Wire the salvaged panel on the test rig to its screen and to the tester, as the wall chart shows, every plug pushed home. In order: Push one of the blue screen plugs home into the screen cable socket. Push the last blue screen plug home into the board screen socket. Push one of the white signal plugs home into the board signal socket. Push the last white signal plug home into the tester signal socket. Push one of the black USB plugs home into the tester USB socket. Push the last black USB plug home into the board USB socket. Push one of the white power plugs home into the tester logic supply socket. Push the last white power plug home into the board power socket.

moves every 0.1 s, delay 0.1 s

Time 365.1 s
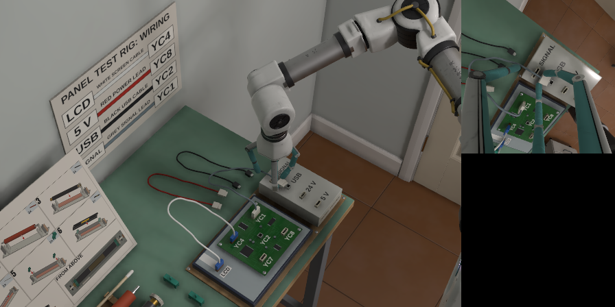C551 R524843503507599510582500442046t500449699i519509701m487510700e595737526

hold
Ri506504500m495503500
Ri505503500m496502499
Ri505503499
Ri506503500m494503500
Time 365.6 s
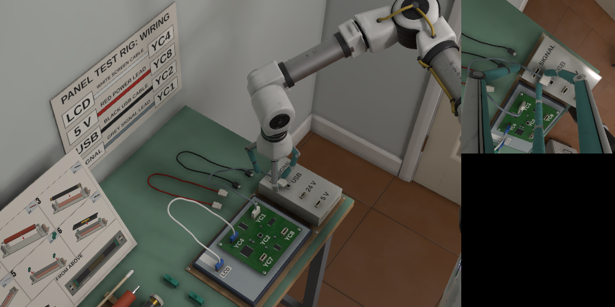C551 R524844503507599510582499442052t500449699i523512701m484511700e595737526

Ri502502499m493503500
Rm493503500
hold
Rm498500500
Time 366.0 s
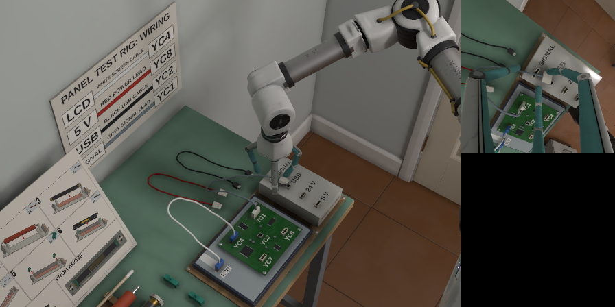C551 R524844503507599510582500442059t500449699i525514700m477515699e595737526

Rm499500500
Ri500501500
hold
hold
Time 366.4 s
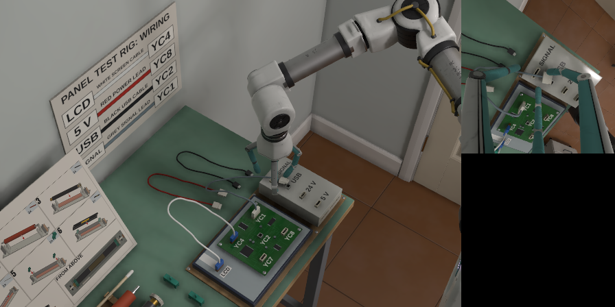C551 R524844503507599510582500442060t500449699i525514700m475515699e595737526

hold
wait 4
R501497498
R501495499
R502493499498498502500
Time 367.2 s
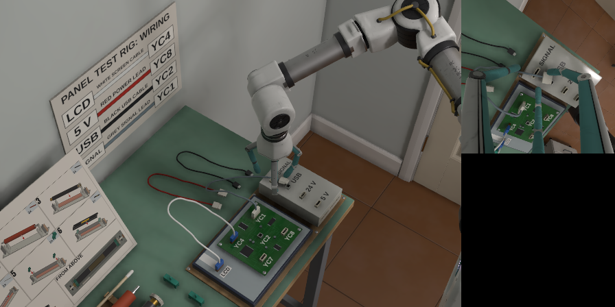C551 R524843503507599510582500442060t500449699i525514700m475515699e596737526

R503492501496496505500
R504493502494492509500
R506494504492490512500
R507495504490488514500
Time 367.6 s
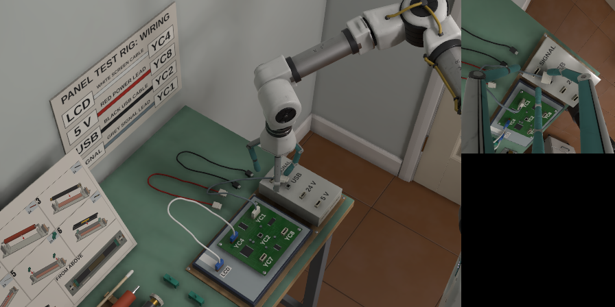C551 R525841504500600505585503448060t500449699i525515700m475515699e604738529

R507496505489488515500
R506496505490489514500
R505496504491491513500
R503497502494494509500
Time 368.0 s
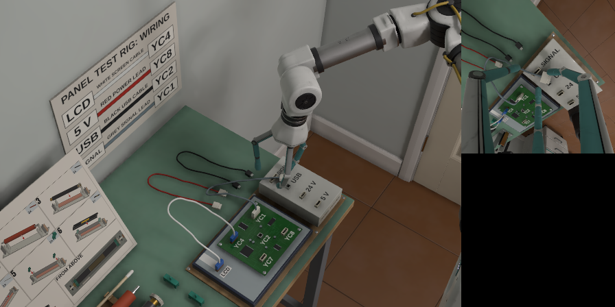C551 R526840505485599493590511458060t500449699i525515700m475515699e619743532

hold
R501498498499498502500
hold
hold
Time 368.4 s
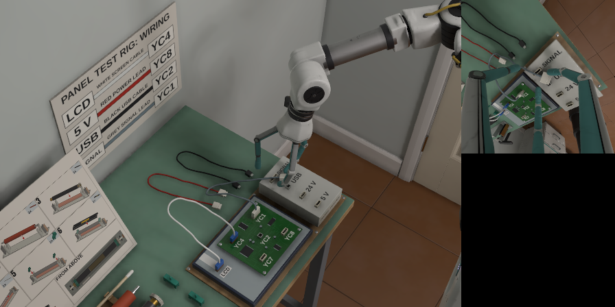C551 R526840505480597490591514460060t500449699i525515700m475515699e623744533

R501499499
hold
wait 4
R500499501496497501500
R499500503492493501500
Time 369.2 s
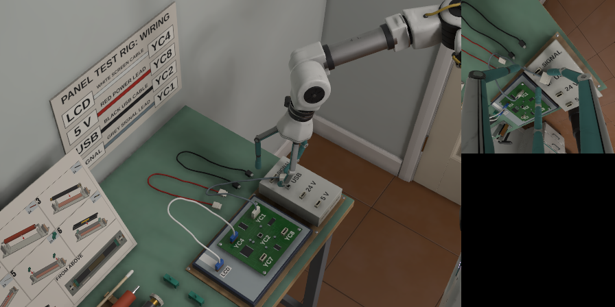C551 R526840505480597490591514460060t500449699i525515700m475515699e623745533

R498501507488489502500
R497502509486486503500
R497501509486486504500
R497501508487487504500
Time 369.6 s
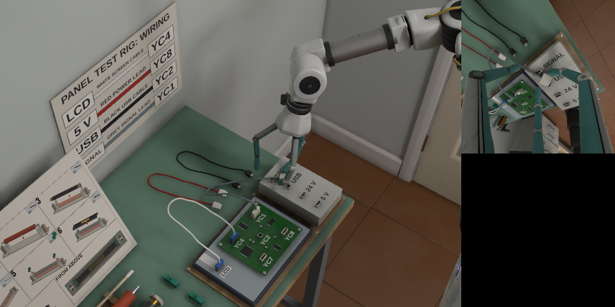C551 R525841506481595475595511470060t500449699i525515700m475515699e625749533

R498500505491491503500
hold
hold
hold
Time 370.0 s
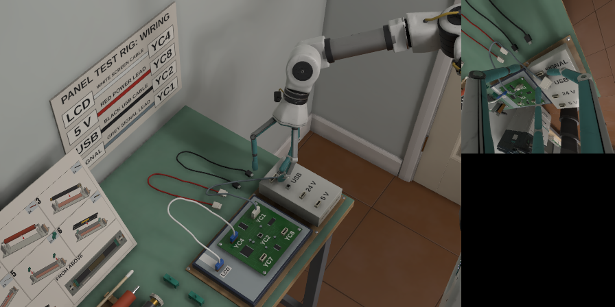C551 R525841508481591464597512478060t500449699i525515700m475515699e625751533

hold
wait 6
R500499497500499499500
R500499496500497497500
R500500495500495496500
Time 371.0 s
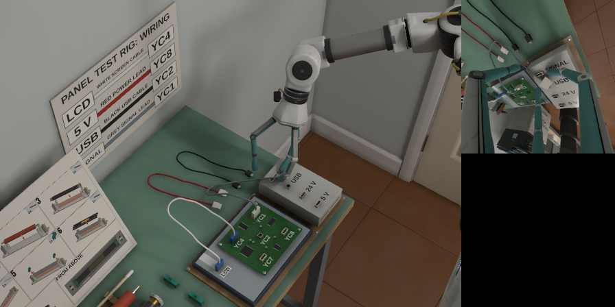C551 R525841507481591464597512478060t500449699i525515700m475515699e624751533

R501501494501494495500
R501501494501494495500
R501500494501495495500
hold
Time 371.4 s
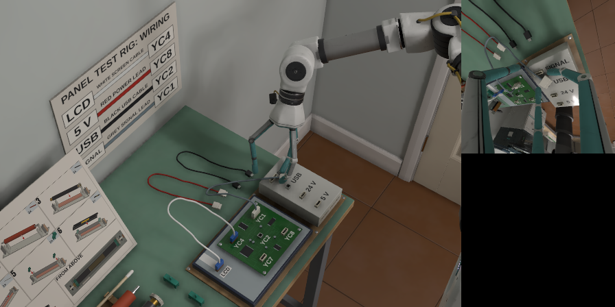C551 R525842506488592464599507484060t500449699i525515700m475515699e620751533

hold
R501499498
hold
hold
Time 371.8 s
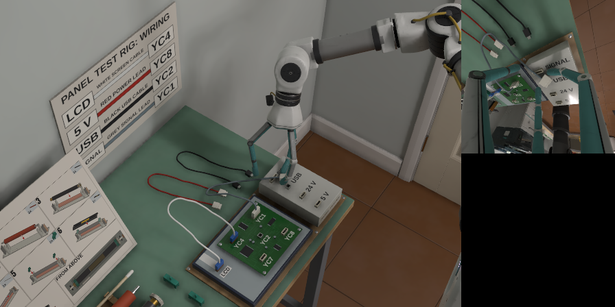C551 R525842505491593464599504486060t500449699i525515700m475515699e618751533

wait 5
R500499499498500500500
R500500500496500501500
hold
hold
R500498499499500500500
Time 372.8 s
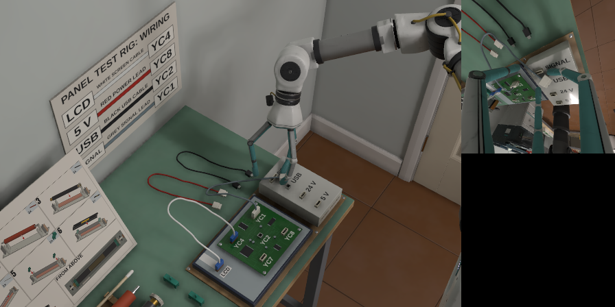C551 R525842506490591461599504486060t500449699i525515700m475515699e619752533

hold
hold
hold
Ri494496500m505497501
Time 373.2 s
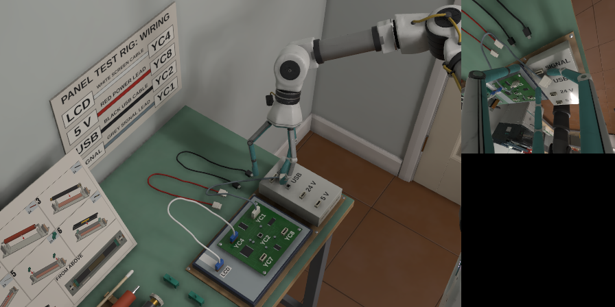C551 R525842506490591460599504486060t500449699i525515700m475515699e619752533

Ri495497501m504497501
Ri495497501m504497501
Ri494497500m506496500
Ri493496500m506496500
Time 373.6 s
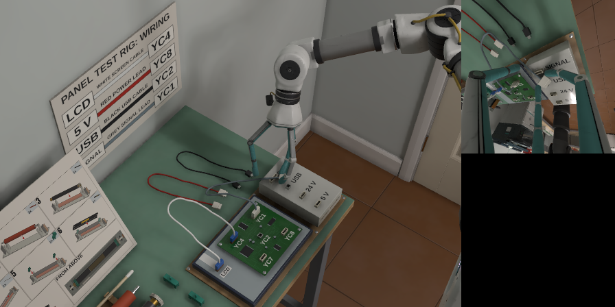C551 R525842506490591460599504486051t500449699i519511701m480511701e619752533

Ri493496499m507496499
Ri492497499m508497499
Ri492497498m509498498
Rm508499499
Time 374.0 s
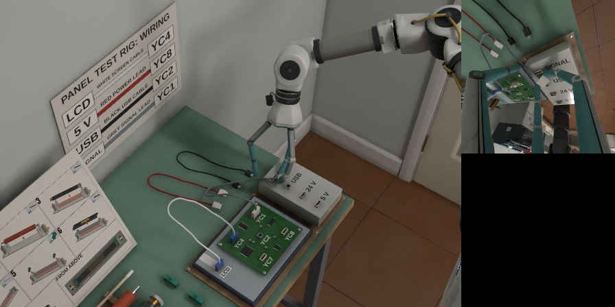C551 R525842506491591460599504486048t500449699i518509701m482508701e619752533

hold
hold
R500497498
R501495498
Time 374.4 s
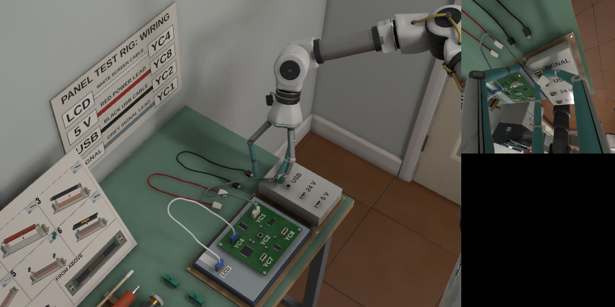C551 R525842506491591460599504486048t500449699i518508701m482509702e619752533

R501492498e502496500
R501490498501501500500e503494500
R500491498504506498500
R499493498507511496500
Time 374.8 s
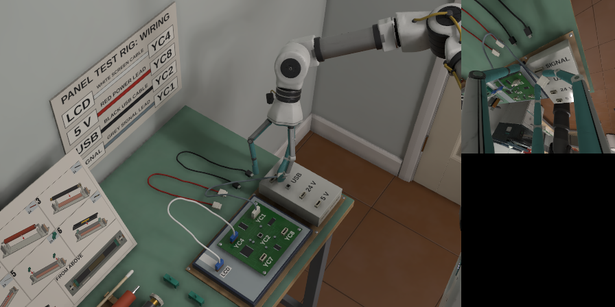C551 R525840506490592461599504484047t500449699i518507701m482509702e619750533

R497495498510515494500
R496495498512517494500
R496496497513517494500
R496496498513518493500
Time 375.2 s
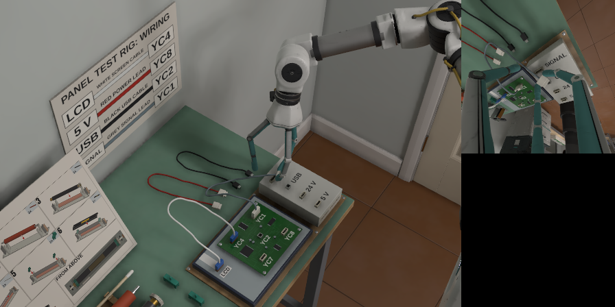C551 R524839506491596473595500468047t500449699i518507701m482509702e617746532

R496496498513518493500
R495496498513518493500
R495497498513517493500
R495497498513517494500e477482493
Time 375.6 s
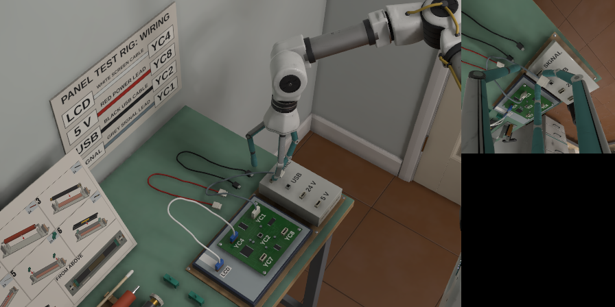C551 R523838507494599488587499450047t500449699i518507701m482509702e611741531

R496497498511515494500
R497498498510513495500
R498498498
R499498499504505498500
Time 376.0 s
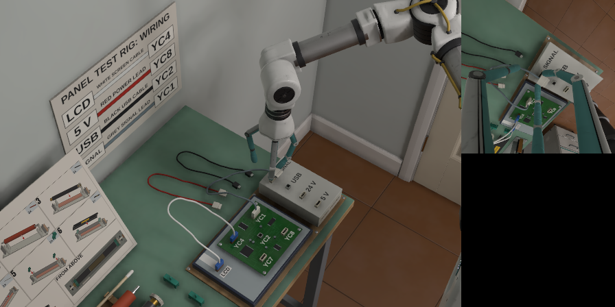C551 R522838508499600499579500438047t500449699i518507701m482509702e604736529

hold
hold
R501499498500500500500
hold
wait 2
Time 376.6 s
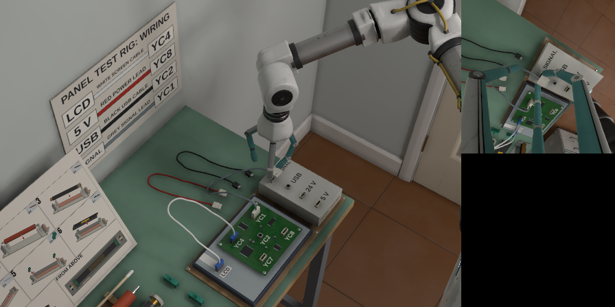C551 R522838508500600500577500437047t500449699i518507701m482509702e603736529

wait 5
R499503500497502496500
R498508501494503492500
R497511501493503491500
R497510501495503493500
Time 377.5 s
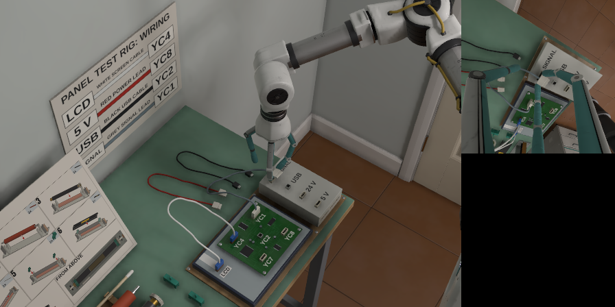C551 R522840508506600495576492435047t500449699i518507701m482509702e600738528

R499508499497502496500
R500506499
R501505498
R500504499
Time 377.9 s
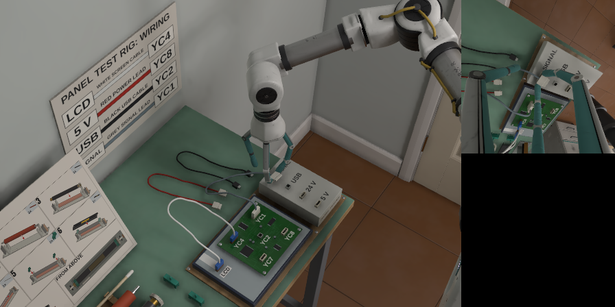C551 R522843508510599492574488434047t500449699i518507701m482509702e598740528

hold
hold
hold
hold
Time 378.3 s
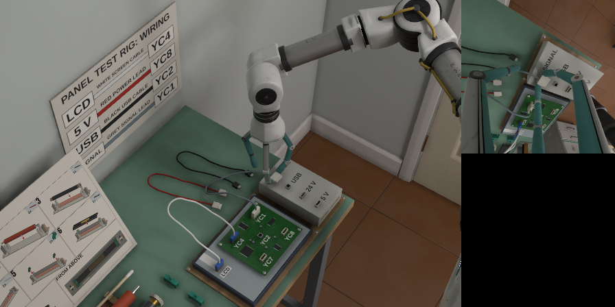C551 R522843508510599492574488434048t500449699i518507701m483510702e597740528

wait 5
R500497499
R500492499
R500488499
R501486499
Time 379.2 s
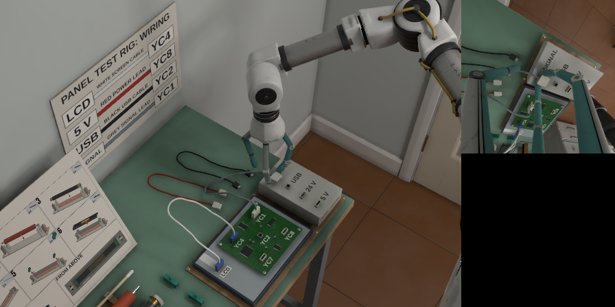C551 R522842508510599492574488434047t500449699i518507701m482510702e598740528

R501489498
hold
hold
hold
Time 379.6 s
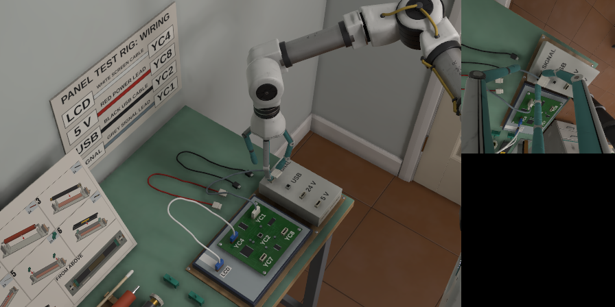C551 R522840508509599492574488434047t500449699i518507701m482510702e598739528

Ri488496499m510495498
Ri478492494m521489493
Ri478493494
Ri480497494m522492493
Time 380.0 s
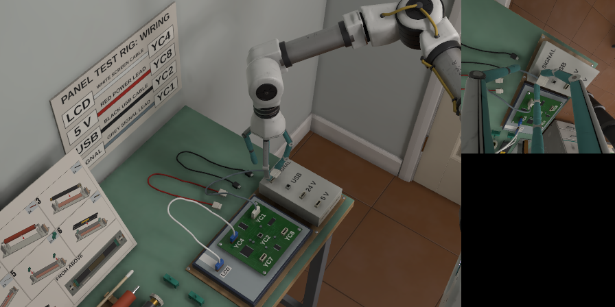C551 R522839508509599492574488434045t500449699i516502701m482505702e598739528

Ri481501495m522496494
hold
hold
hold
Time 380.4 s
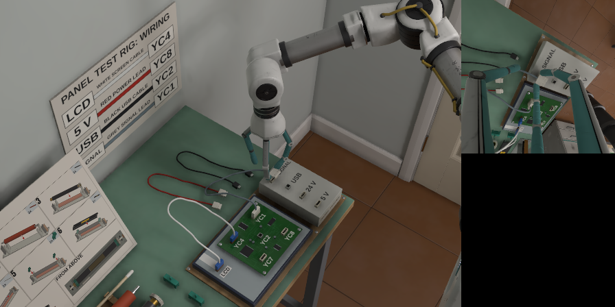C551 R522840508509599492574488434045t500449699i516502701m482506702e598739528

hold
R506499495503500504500
R513499490506500508500
R521500485509500512500
R525500481511500515500
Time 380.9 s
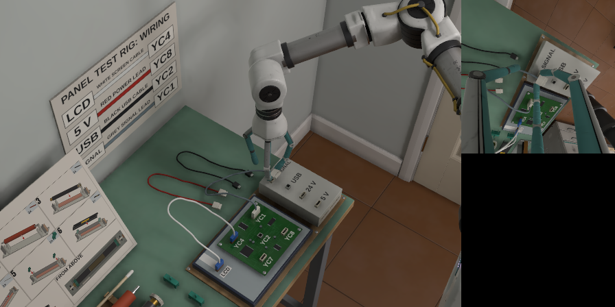C551 R523840507505600496575493434045t500449699i516502701m482506702e603737529

R527501479512500516500e540503509
R526501478513500516500
R522502482511500514500
R516502486508500511500
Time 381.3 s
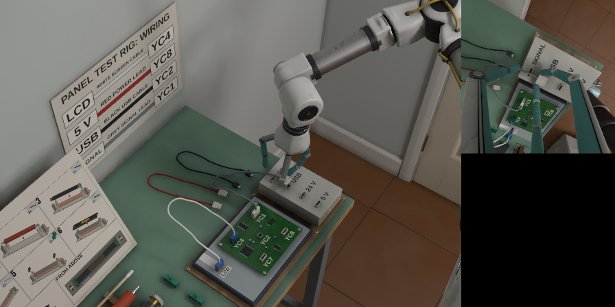C551 R530841502489599510574515434045t500449699i516502701m482506702e614738531

R509504491
R505505495
R502506497
R500505499
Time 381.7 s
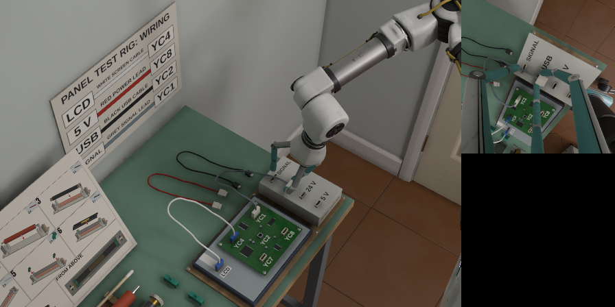C551 R533842500481597515573524436045t500449699i516502701m482506702e617738531

R500505499
R500504499
R500504499
hold
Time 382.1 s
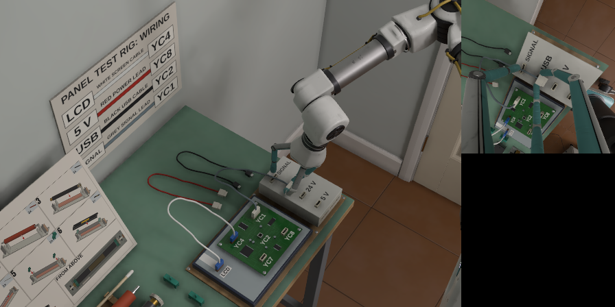C551 R533843500481597515573524436044t500449699i516502701m482505702e616739531

hold
R500504499
R500505500
R499506500
R499507500
hold
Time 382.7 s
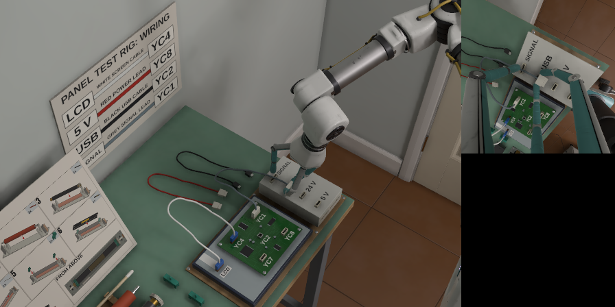C551 R533843500481597515573524436044t500449699i516502701m483505701e616739531

hold
hold
hold
R500501500
R500498500
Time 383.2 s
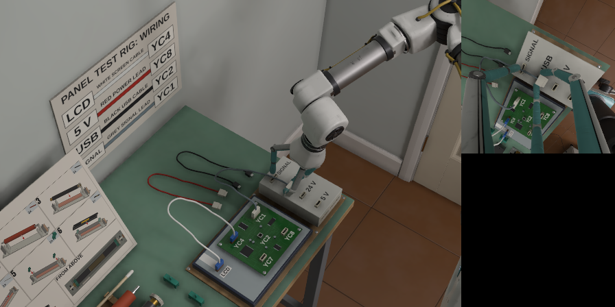C551 R533844500481597515573524436044t500449699i517502701m483505701e616739531

R500493500
R500489500501500501500
R498489501504500505500
R495490503507500509500
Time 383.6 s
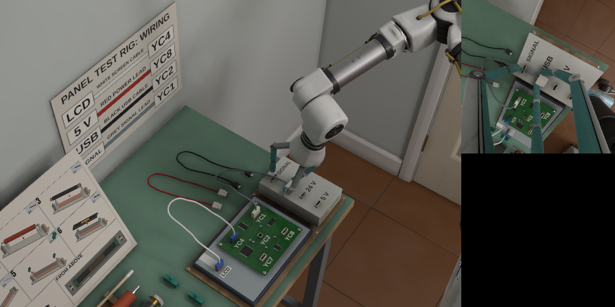C551 R532842500480597516572525436045t500449699i517503702m483505702e617739531

R492494505511500514500e509498501
R489497507513500517500e507500501
R488499507514500518500e503503501
R488500507515500519500e502507502
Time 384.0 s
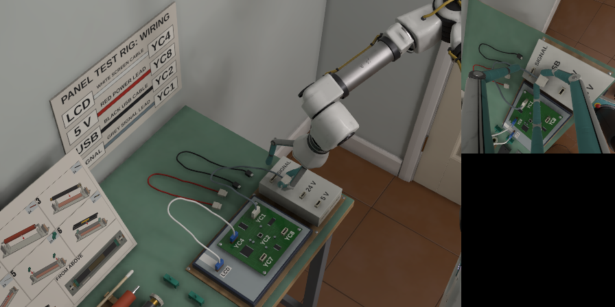C551 R528840504465590527567544440045t500449699i517503702m483505702e618738532

R487501508515500519500e499511502
R487501508515500519500e497513502
R486501508514500518500e496515502
R486501507512500517500e493517501
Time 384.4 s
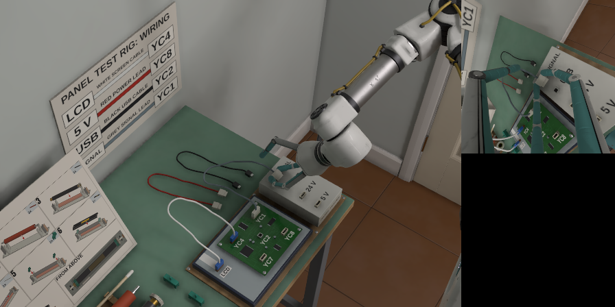C551 R523840508449576541556565449045t500449699i517503702m483505702e616742532

R488502506508500512500e496514501
R490502504505500507500e495508500
R494501502
hold
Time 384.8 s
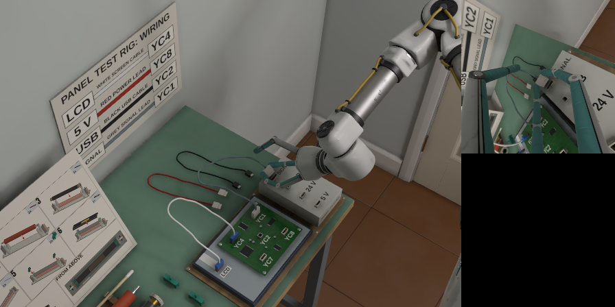C551 R519840510442567546549574454045t500449699i517503702m483505702e614745532

hold
R500499499
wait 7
R501501499500498500500
R502503498500496500500
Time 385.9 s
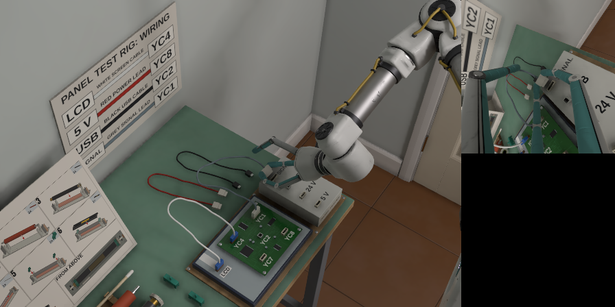C551 R519840510442567546549574454045t500449699i517503702m483505702e614745532

R502505498500495500500
R503506498500495500500e517509503
R505506496500496500500
R506504495
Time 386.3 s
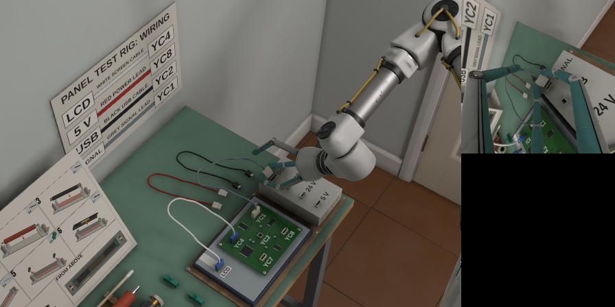C551 R519842510440567543551574457045t500449699i517503702m483505702e617747532

R506501495499499499500e514508503
R505498495498500497500
R503496497495500494500
R503495497493500490500
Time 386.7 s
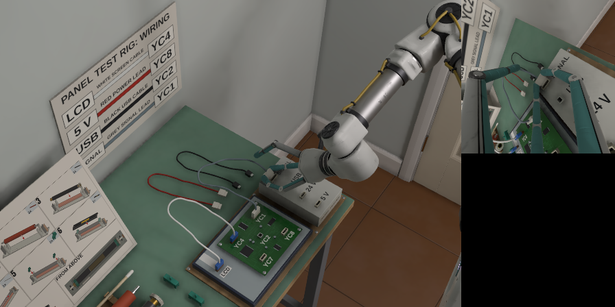C551 R521843509440568542553573457044t500449699i517503702m483504702e619748533

R501494498489500486500
R500494498487500482500
R499494499485500480500e499481498
R498494499484500479500e495482498
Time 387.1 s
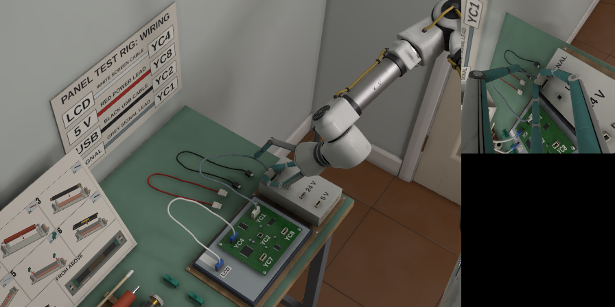C551 R521843509451580534562560449044t500449699i516501701m483502702e620743532

R497494500483500479500e493486498
R496495501483500479500e487490497
R495495501483500480500
R495496502483500480500
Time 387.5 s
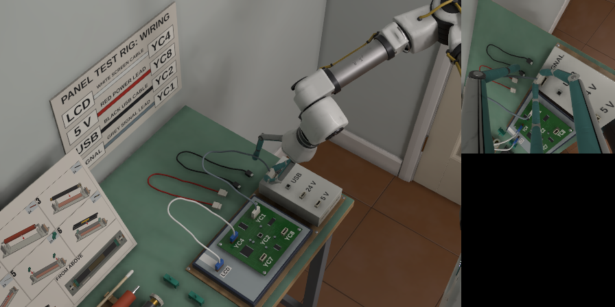C551 R522842509470594519573535441044t500449699i516501701m483502702e615739531

R495497502484500480500
R495497501484500481500
R496497500488499486500
hold
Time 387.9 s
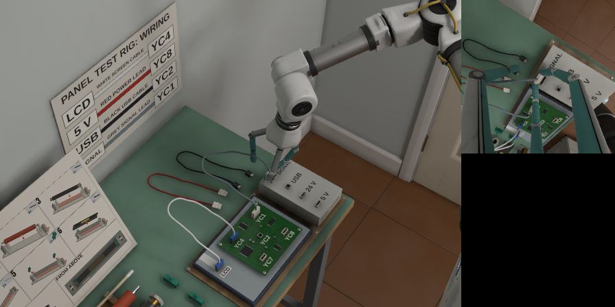C551 R521842509490600502577509437044t500449699i516501701m483502702e608740530

hold
R501498497
R501498497500500499500
hold
